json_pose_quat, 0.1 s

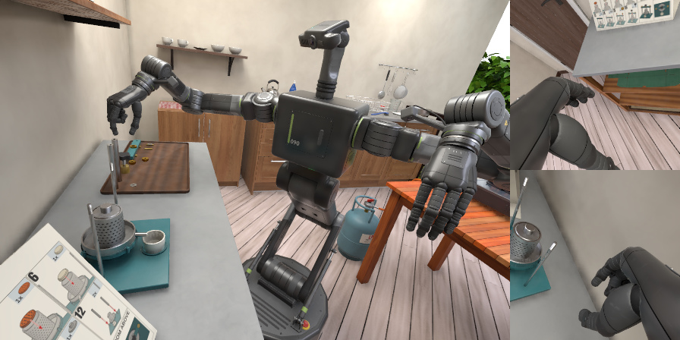R 513 -402 279, 17 1 -98, 98 8 17, 22, tips 15 21 124, 15 73 125, 7 43 75, -10 40 66, -21 39 59. L 343 366 295, 0 0 -100, -100 1 0, 96, tips 15 12 123, 21 -106 124, 4 -106 125, -13 -107 122, -28 -104 102. Base. Camera 876 318 535, -76 -49 -42, -59 80 13
{"right": {"position": [0.513, -0.402, 0.279], "rotation": [0.061, 0.676, 0.732, 0.062], "gripper": 0.022, "thumb": [0.015, 0.021, 0.124], "index": [0.015, 0.073, 0.125], "middle": [0.007, 0.043, 0.075], "ring": [-0.010, 0.040, 0.066], "little": [-0.021, 0.039, 0.059]}, "left": {"position": [0.343, 0.366, 0.295], "rotation": [0.000, 0.704, -0.710, 0.000], "gripper": 0.096, "thumb": [0.015, 0.012, 0.123], "index": [0.021, -0.106, 0.124], "middle": [0.004, -0.106, 0.125], "ring": [-0.013, -0.107, 0.122], "little": [-0.028, -0.104, 0.102]}, "base": [0.000, 0.000, 0.000]}

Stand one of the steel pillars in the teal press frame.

{"right": {"position": [0.489, -0.451, 0.277], "rotation": [0.070, 0.672, 0.733, 0.078], "little": [-0.021, 0.039, 0.060]}, "left": {"rotation": [0.001, 0.704, -0.710, -0.001]}}
